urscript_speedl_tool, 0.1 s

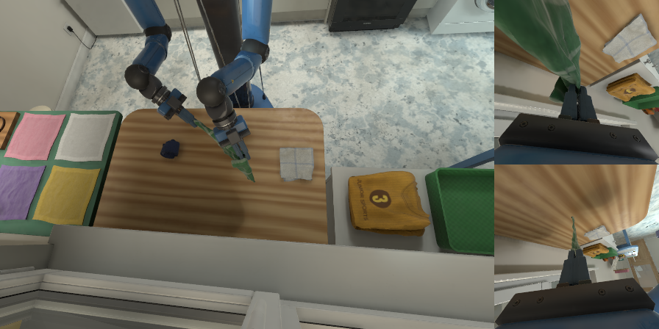R -270 679 393, 63 66 -41, 55 0 84, 2. L -87 654 249, 29 81 -51, 91 -7 40, 8. Base. Camera 1028, -11 94 32, 99 12 0

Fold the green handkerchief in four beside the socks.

speedl(in_tool([0.071, -0.072, 0.050, 0.02, 0.17, -0.04]), a=5) # right
rq_move(242) # right
speedl(in_tool([0.021, -0.086, 0.097, 0.08, 0.11, 0.03]), a=5) # left
rq_move(242) # left
set_base([0.000, 0.000, 0.00])
